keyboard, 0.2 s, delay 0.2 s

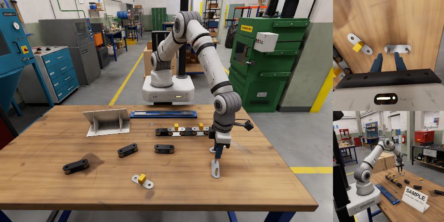R 199 486 489, -1 100 1, -13 1 -99, 32. Base. Camera 551, -1 51 86, 100 1 0

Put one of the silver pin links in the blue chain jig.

> f17 x5
